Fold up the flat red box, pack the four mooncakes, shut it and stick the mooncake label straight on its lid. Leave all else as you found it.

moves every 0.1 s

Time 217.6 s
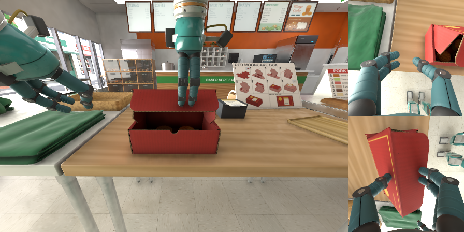C522 R504516322500599517499517401057t500460645i512535646m488535647e573471286 L442520311499576565600500501027t500523646i512478646m488479647e371483254 E500522

R500506499510500500500t500505500i500498500m500497500
R500506500511500500500t500507500i500497500m500497500
R500506500512500500500t500508500m500497500
R500506500512500500500t500507499i500497500m500496499
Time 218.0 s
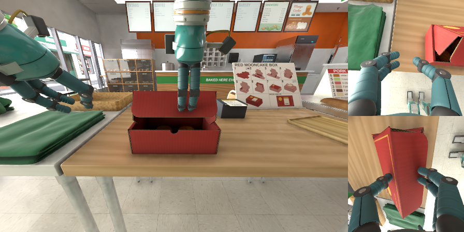C522 R504518322500594533499533406053t500463646i512533646m488533647e576472285 L442520311499576565600500501027t500523646i512478646m488479647e371483254 E500522

R500505500512500500500t500506499i500496500m500495499
R501505501513500500500t500506499i500495500
R500505501513500500500m500496500
R500506500513500499500t500506499i500496499
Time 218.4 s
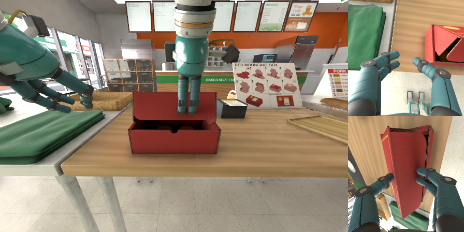C522 R504519323500587550499550413047t500465645i512530646m488530646e578474285 L442520311499576565600500501027t500523646i512478646m488479647e371483254 E500522

R501512497515500499500t500506499i500496499m500497500
R501518494517500500500
R501520493516500500500i500497500m500497500
R501518493514500500500t500505500m500496500
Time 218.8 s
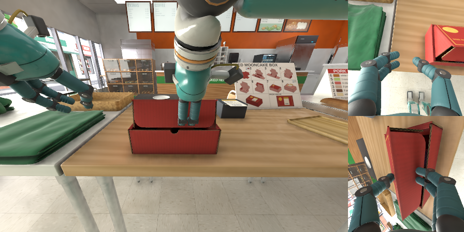C522 R504525321501572569499569428044t500467645i512528646m488529646e578479284 L442520311499576565600500501027t500523646i512478646m488479647e371483254 E500522

R500511496508500500500i500497500
hold
Rt500506499i500496499
Rm500496499
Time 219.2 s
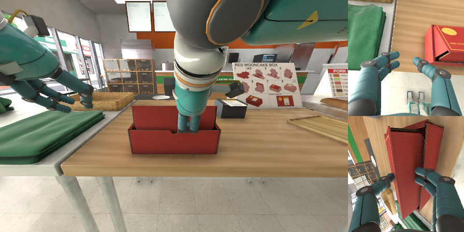C522 R504527320501567574499574433043t500468645i512527646m488528647e578482284 L442520311499576565600500501027t500523646i512478646m488479647e371483254 E500522

R501502501498500500500t500504500i500497500m500497500
R501503499489501500500i500498500
R501503498479501500500t500502500i500500501m500499500
R500503498474500500500
